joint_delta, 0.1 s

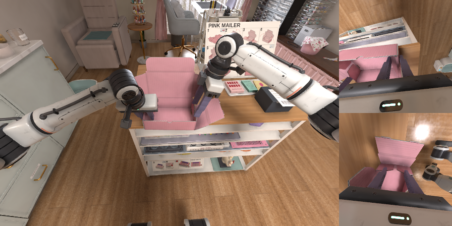R joints 71 31 -63 82 79 -94 -40, 540 -138 773, 2 21 -98, -100 8 -1, 63. L joints 63 26 -68 102 49 -90 63, 530 70 740, 38 -9 -92, 7 99 -7, 30. Torso joints 215. Base. Head -3 48. Camera 147 -4 1182, 67 -4 -74, -5 -100 0

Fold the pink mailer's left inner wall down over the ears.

R496497496495497503499501 L511475480478487473499504 B500500500
